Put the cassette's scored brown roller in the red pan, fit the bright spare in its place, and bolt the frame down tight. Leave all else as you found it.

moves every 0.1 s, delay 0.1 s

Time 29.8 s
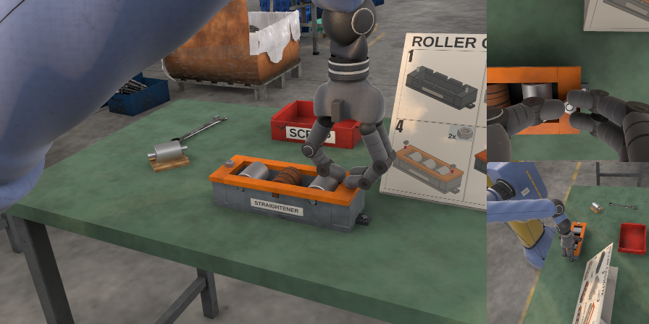C524 R534593431500600500589500453003t500485657i515508658m485513659e531465329

R498499501501453500500
R498499501501471500500e497497501
R499500501
hold
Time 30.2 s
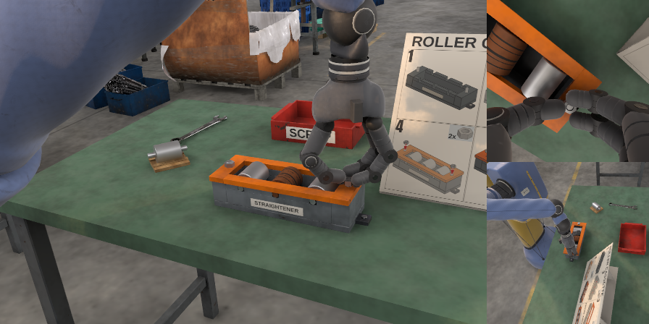C524 R534593431500600501599500512002t500485658i515507658m485513660e528462329

hold
R499499500500500500500
hold
hold
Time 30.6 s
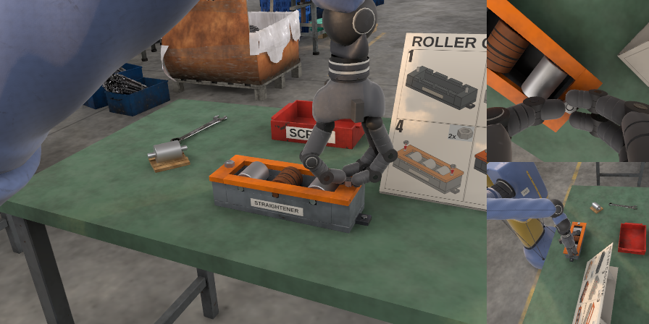C524 R534592431500600500599500514002t500485658i515506658m485513660e528461329

hold
R499498500500500500500
hold
Rt500504499i500498499m500495498
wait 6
R499500501500502500500t500502500i500499500m500497499e505507500
R498501502500504499500t500501500i500501500m500499500e508511500
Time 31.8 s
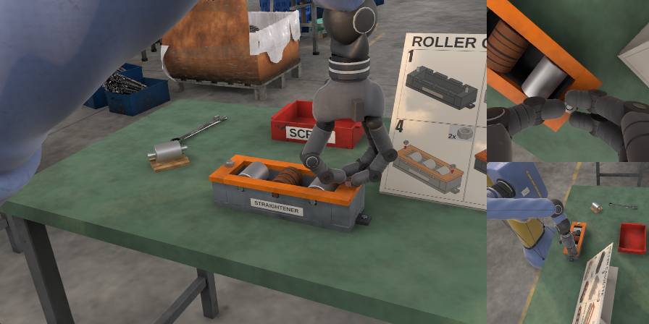C524 R534592431500600500599500514001t500485658i515506658m485513660e528461329

R499501502500504499500t500498500i500502500m500502500
R499501502500504500500t500497500i500504500m500503500
R499501501500505500500t500495500i500505500m500505500
R499500500500507500500t500494501i500509501m500506500
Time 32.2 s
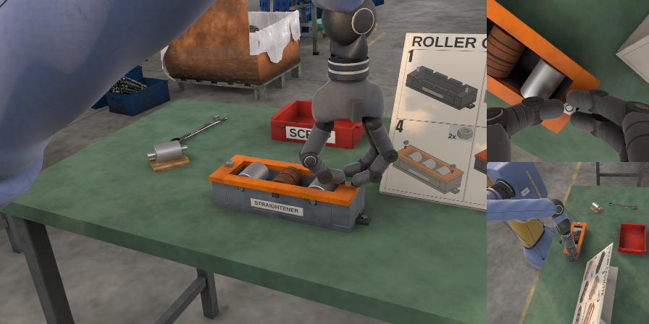C524 R534593431500600500600500508006t500483658i515508658m485515661e530464329

R498498500500513500500i500508502
R498498500500523500500t500499500i500507502m500502500
R499498500500535500500
R500499500500544500500m500499500e506509498
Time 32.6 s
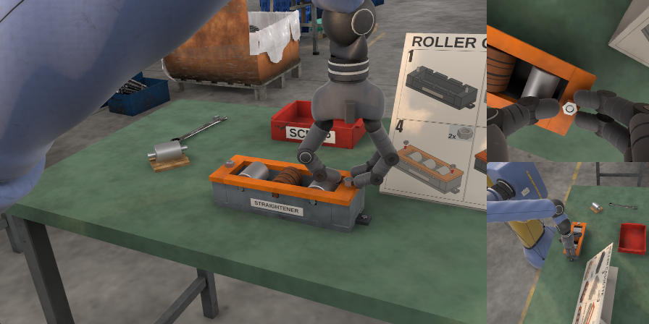C524 R534593431500600500598500482017t500479659i515517660m485519661e531465329

R500499500500549500500t500501500
R499499499499550500500
R499498499500550500500e506511498
R500498500500549500500
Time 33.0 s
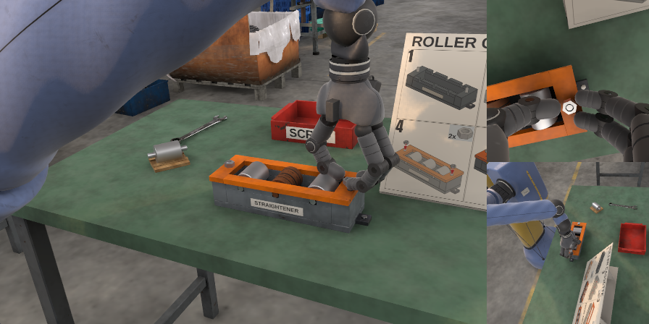C524 R535593431500600500562500422016t500480659i515518660m485519661e533469327

R499498500500549500500
R499499500500549500500e506510499
R499499499500550500500
R498499499500549500500e505509498
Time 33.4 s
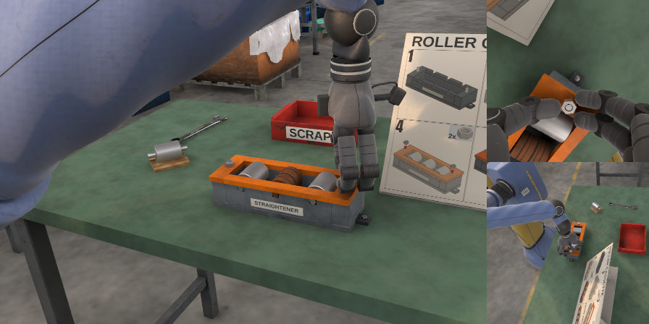C524 R535593431500600500495500400016t500480659i515518660m485519661e535473326

R498499499499549500500
R499498499499550500500
R499499499500550500500e505510498
R498499499500549500500
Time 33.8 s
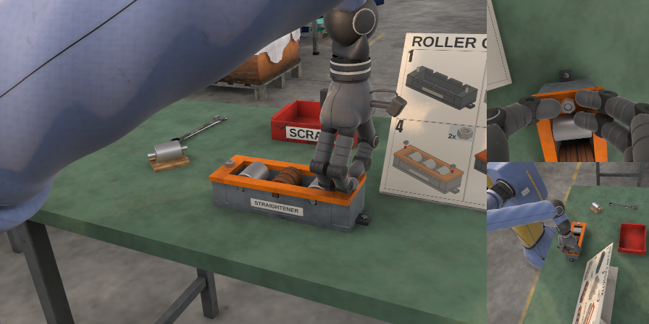C524 R535593431500600500430500429016t500480659i515518660m485519661e537476325

R498499499500550500500e504508498
R498499500500550500500
R498498500500550500500
R498498500500550500500e504509498
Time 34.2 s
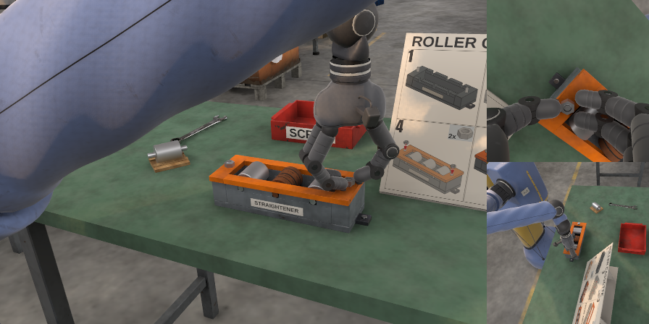C524 R535593431500600501400500493016t500480659i515518660m485519661e539479324

R498499500499549500500
R497499500499550500500e503506501
R497499500500549500500
R498498500500549500500e504508497
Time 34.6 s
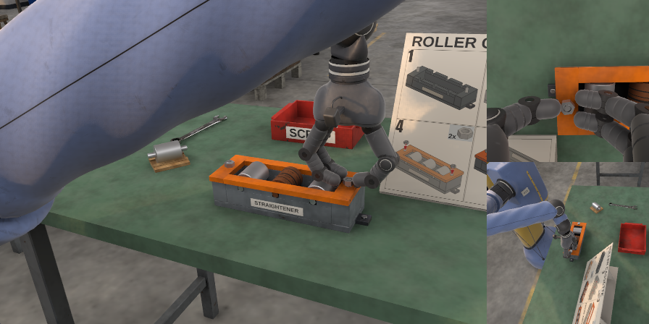C524 R534593430500600500421500562016t500480659i515518660m485519661e540482325

R498498500500549500500
R498499500500549500500e503507500
R498499500500549500500
R498498501500550500500e503507499
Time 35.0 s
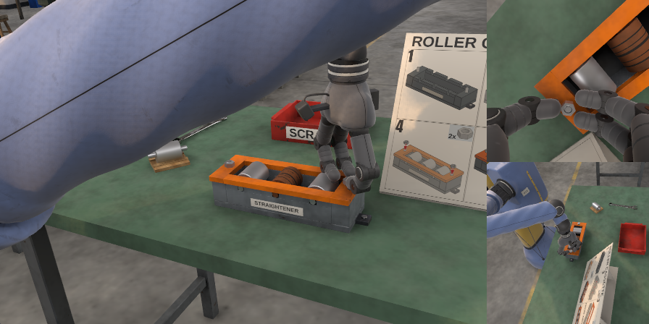C524 R534593430500600500482500598016t500480659i515518660m485519661e541485324

R498499501500550500500
R498499501500541500500
R499499501500522500500
R499498500
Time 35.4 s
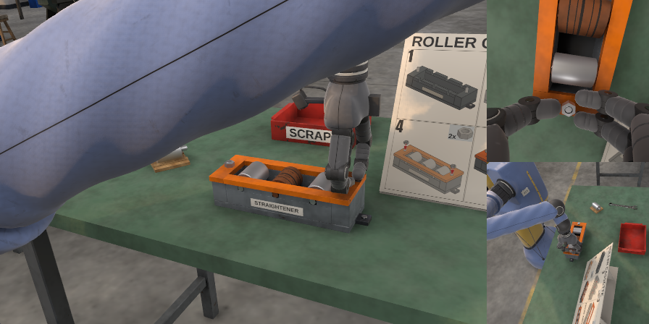C524 R534593431500600500544500590016t500480659i515518660m485519661e542487324

Re500499499
hold
hold
R499499500500498500500t500505500i500495500m500494499e499498499
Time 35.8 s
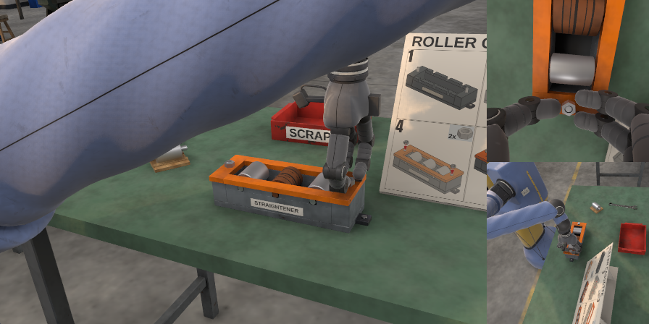C524 R534593431500600500545500589016t500480659i515518660m485519661e542487324

R499499500500497500500e497493500
R498498500500496500500t500505500i500495500m500495500e496491500
R498498500500494500500t500499499i500495500m500499500e496492500
R498499500500487500500t500498499i500495500m500500499
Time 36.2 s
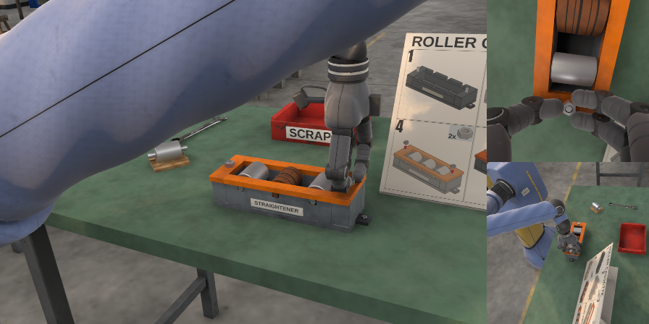C524 R534593431500600500541500591008t500483659i515513660m485515661e541484325

R498499500500479500500i500495500m500500499
R498498500500467500500t500501500i500501500m500499500e499497499
R498498499501457500500t500503499i500500499m500497499
R498498499501452500500t500505498i500499498m500496498e497495499
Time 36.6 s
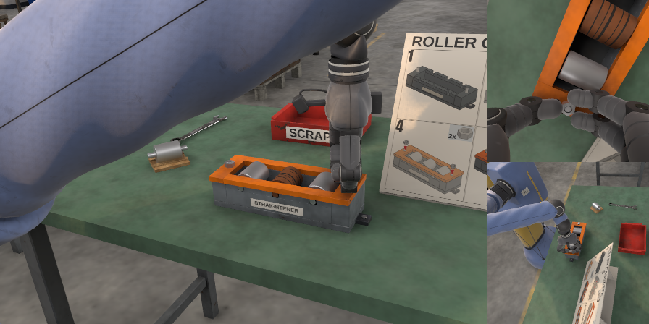C524 R534593431500600500504500600008t500482658i515510660m485515660e540482325

R499499499500452500500t500505498m500495498
R499499500500452499500e497494502
R499499500500453499500
R499498500500452500500i500499500m500495498e502503499
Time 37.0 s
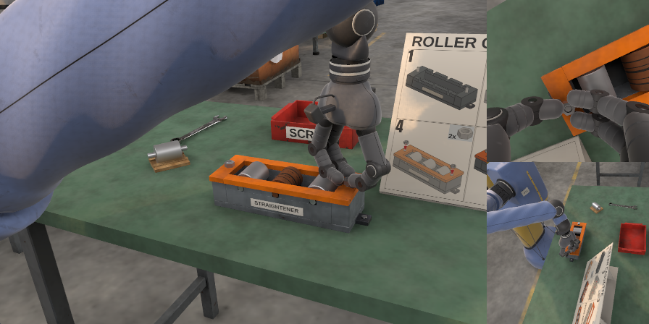C524 R534593430500600500439500579005t500483658i515508658m485514660e538479325

R499499500500453500500
R499499500500452500500e499498500
R498498501500451499500
R498498501500450499500
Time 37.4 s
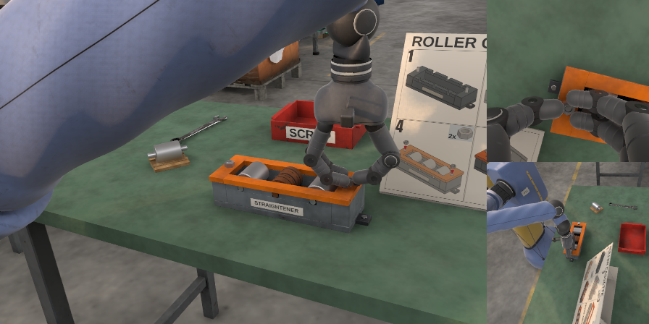C524 R535593430500600500402500522004t500483658i515507658m485513660e538478325

R498499500500450500500e498495501
R498499500500449500500
R498499500500449500500e497494501
R498499501500450500500
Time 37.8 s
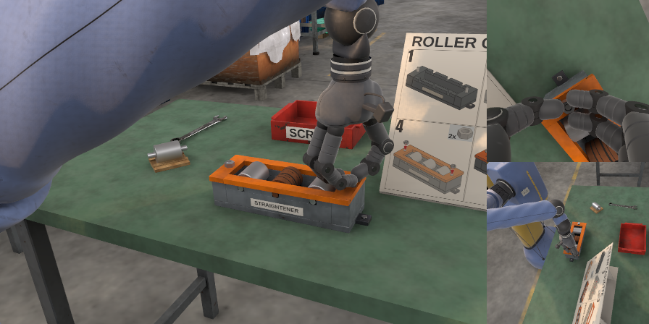C524 R535592431500600500413500451003t500483658i515507658m485511659e536475326

R498499501500450500500e496493503
R498500500501449500500t500505498i500498500m500498499
R498499500501450500500e496493501
R498499500500450499500
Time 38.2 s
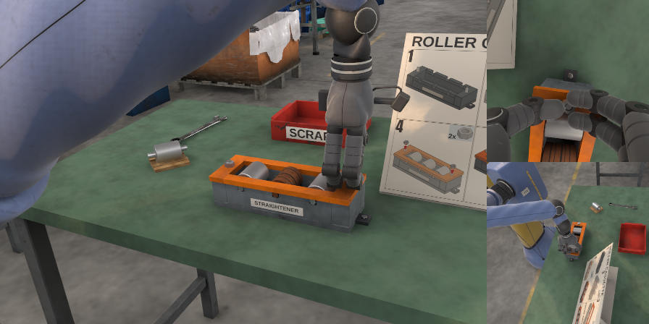C524 R535592431500600500468500405003t500484658i515508658m485511659e534472326

R498500501500449499500
R498500501500450500500e496494502
R498500500500450500500
R498500500500450500500e495492503
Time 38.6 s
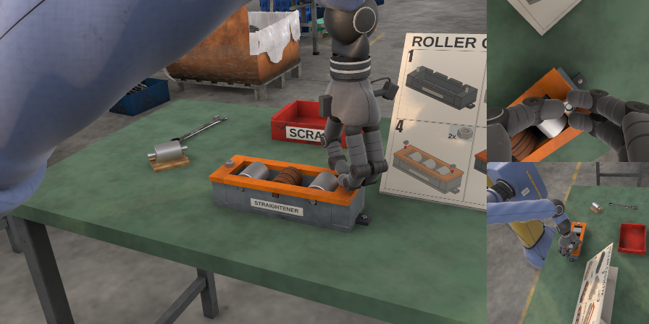C524 R535592431500600500540500408003t500485658i515508659m485512659e532468328

R498500500500449500500
R498500501501450500500
R498500501501450500500e495493502
R498500500500450500500
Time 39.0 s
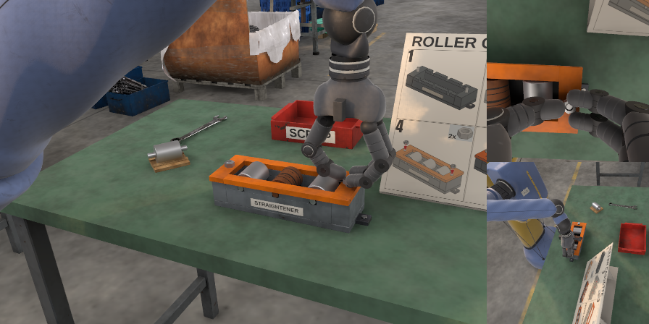C524 R535592431500600500591500459003t500485658i515508659m485512659e530464329

R498500501500452500500
R498500501500468500500
hold
hold
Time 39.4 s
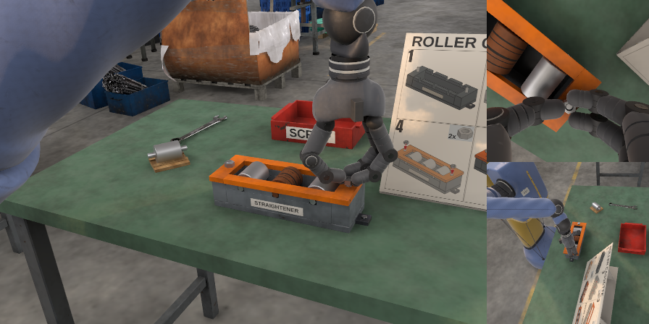C524 R534592431500600500599500513003t500485658i515508659m485512659e527460330

R498500501500500500500
hold
R499499500
hold
hold
hold
R499498500
hold
hold
hold
Rt500505498m500496499
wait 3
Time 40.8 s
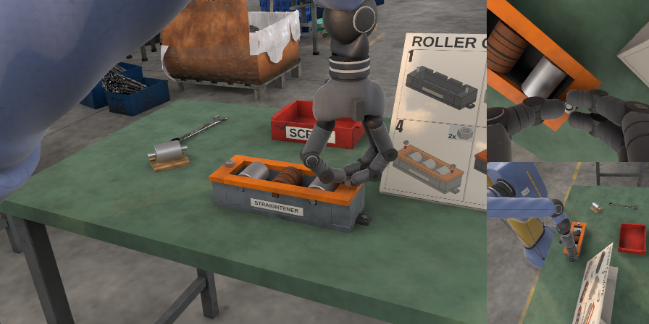C524 R534592431500600500599500514002t500485659i515507659m485512660e527460330

hold
R498500501500501500500e505507499
R498501501500503500500t500501499i500503500m500500499e508512499
R498501502500504500500t500497500i500508501m500505500e510514498
R498501501500504500500t500495500i500511501m500507500e510515497
R499500501500504500500t500494501e510514496
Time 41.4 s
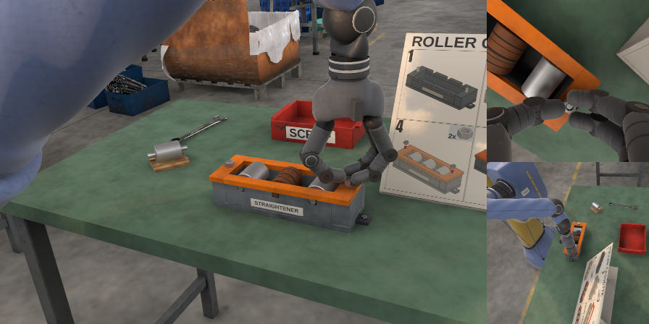C524 R534592431500600500599500510004t500485658i515510659m485513660e529463329

R499499500500506499500m500505500e509513496
R499498501500514499500t500499500m500502500
R498499500500523500500m500500501
R499498500500535500500m500499500
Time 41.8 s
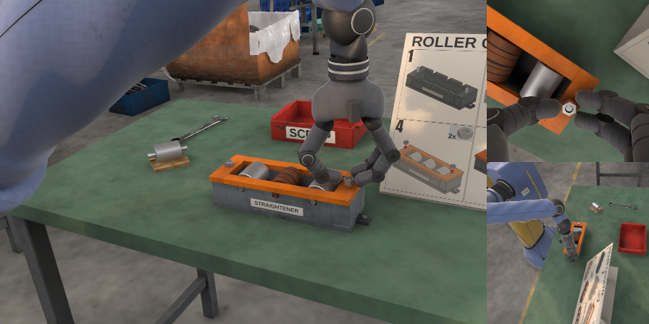C524 R534593431500600500600500499017t500479659i515518660m485519660e532467328

R499498500500544500500e506510497
R500499500500548500500
R499499500500548500500e506510498
R499499499500548500500
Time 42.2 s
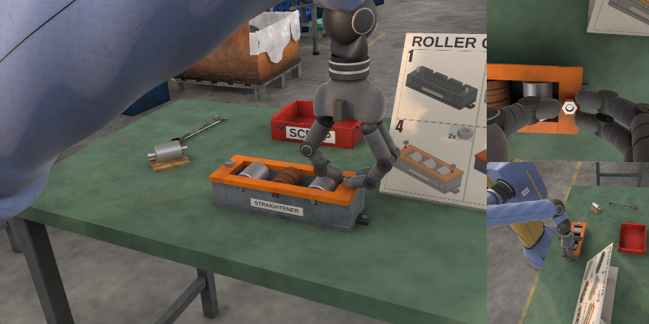C524 R535593431500600500582500443017t500480659i515519660m485519660e534471327

R499498499500549500500e505509498
R499498500500548500500
R499498500499548500500
R499499499499549500500e505510499
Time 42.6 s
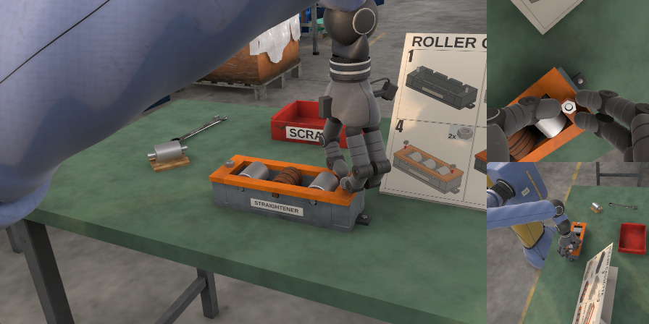C524 R535592431500600500525500403016t500480659i515519660m485519660e536474326

R499499499500549500500
R498499499500548500500e504508497
R498499499500549500500
R498499499500549500500
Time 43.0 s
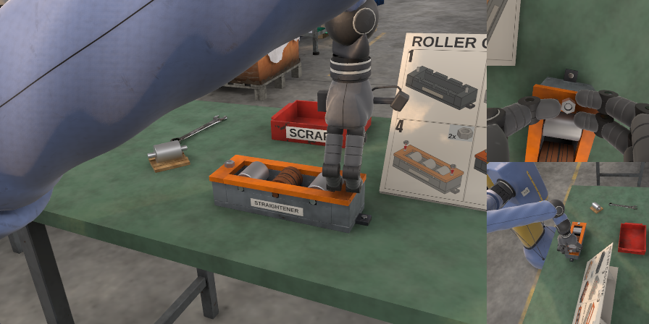C524 R535593431500600500455500410016t500480659i515519660m485519660e538478325

R499499499500548500500e504508498
R499498499499548500500
R498498500499548500500
R497499500500549500500e504509499
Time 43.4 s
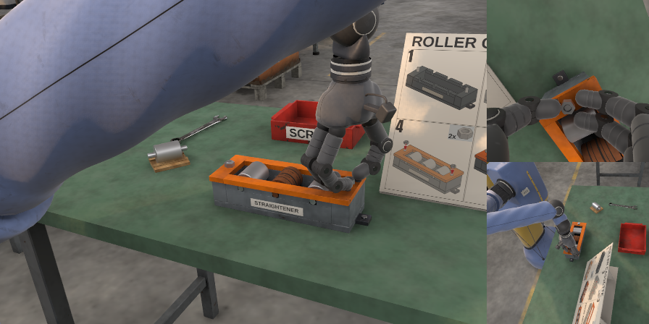C524 R535593430500600500408500461017t500480659i515519660m485519660e539480324

R498499500500548500500
R498498499500549500500e503507498
R498498500500549500500
R497499500500549500500e504508499
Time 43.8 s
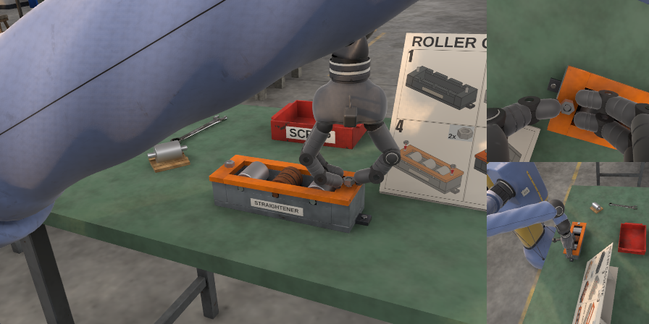C524 R535593430500600500405500532017t500480659i515519660m485519660e540483324

R498499500500548500500
R498498501500548500500e503507500
R498499501500548500500
R498499501500548500500e503507501
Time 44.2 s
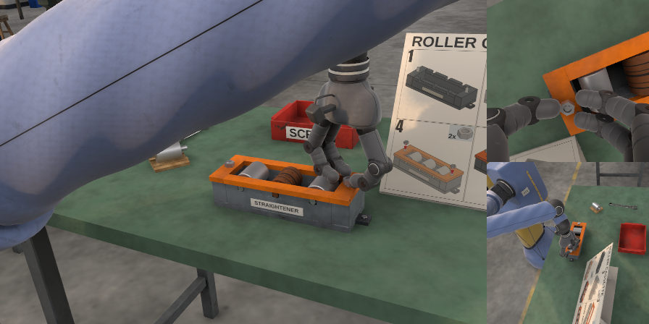C524 R534593430500600500449500586017t500480659i515519660m485519660e542486324

R498499501500548500500
R498498501500549500500e503506500
R499499500500549500500
R499498500500543500500e502506499
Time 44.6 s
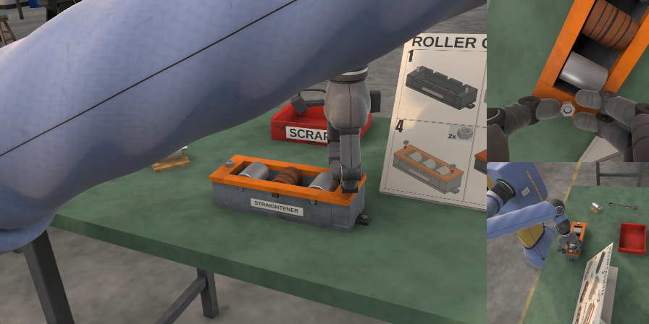C524 R534593431500600500518500598017t500480659i515519660m485519660e543488324

R498499500500525501500
hold
hold
R499498500500498499500t500502500i500498500m500498500e499497500
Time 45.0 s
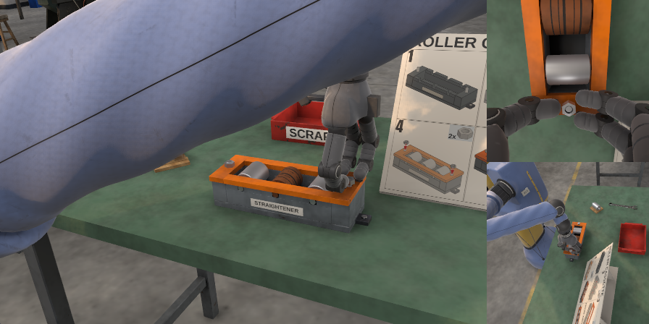C524 R534593431500600500555500583017t500480659i515519660m485519660e543489324

R499498500500497499500t500505500i500495500m500495500e497492501
R498498500500496500500m500495500e496491500
R498498500500494500500t500501500i500495500m500495500e496492500
R499499500500487500500t500498500i500495500m500499500
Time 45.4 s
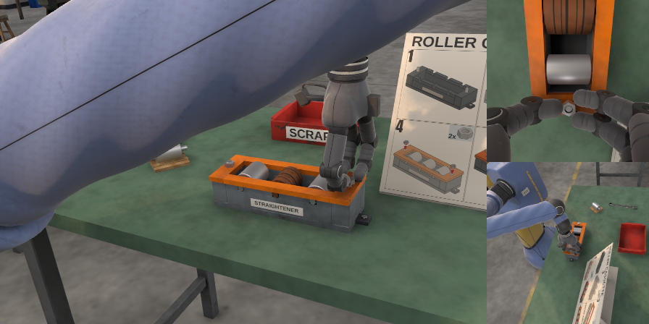C524 R534593431500600500552500585010t500483659i515515660m485515660e542486324

R499499500500479500500i500495500
R498499499500467500500i500495500m500501500e499497499
R498498499500457500500t500502499i500500499m500499499
R498498499500452500500t500504498i500500499m500497499e498495499
